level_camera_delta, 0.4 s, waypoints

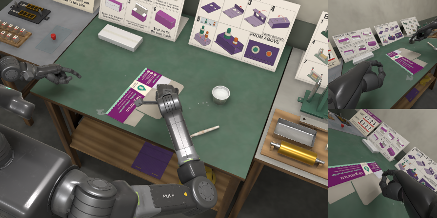R 5 1088 824, -7 98 19, 2 -19 98, 0, tips 32 78 95, 29 110 121, 5 40 64, -10 38 59, -22 37 54. L -371 1076 894, 46 88 -15, -64 21 -74, 0, tips 33 -78 94, 29 -110 121, 5 -40 64, -10 -38 58, -22 -37 55. Base. Camera 1976, 1 81 59, 100 -1 0

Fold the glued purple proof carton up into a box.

R487560537500499499500t500500501i500500500m500500500r500500500l500500500 L505512465492510476500t500501500i500500500m500501500r500500500l500500501 B500500500
